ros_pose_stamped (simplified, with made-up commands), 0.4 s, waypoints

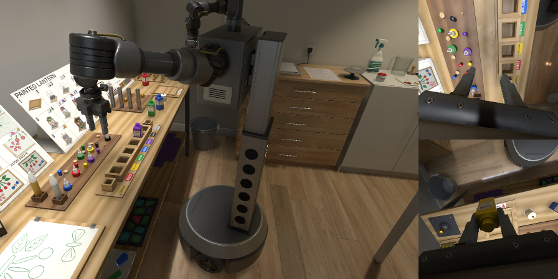R 414 -444 226, 0 0 -100, -23 97 0, 35. L 417 442 173, 0 0 -100, -100 6 0, 50. Base. Camera -222 1076 668, 26 -80 -54, -94 -34 5
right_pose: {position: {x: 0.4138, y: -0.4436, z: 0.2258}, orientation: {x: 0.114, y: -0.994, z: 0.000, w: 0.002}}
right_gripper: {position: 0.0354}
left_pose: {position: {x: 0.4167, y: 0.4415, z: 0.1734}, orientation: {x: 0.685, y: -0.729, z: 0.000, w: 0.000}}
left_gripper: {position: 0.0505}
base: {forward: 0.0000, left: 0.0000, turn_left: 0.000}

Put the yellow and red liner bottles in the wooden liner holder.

right_pose: {position: {x: 0.4127, y: -0.4445, z: 0.2258}, orientation: {x: 0.114, y: -0.993, z: -0.001, w: 0.002}}
right_gripper: {position: 0.0243}
left_pose: {position: {x: 0.4168, y: 0.4407, z: 0.1738}, orientation: {x: 0.684, y: -0.729, z: 0.001, w: -0.001}}
base: {forward: 0.0093, left: -0.0010, turn_left: -0.219}
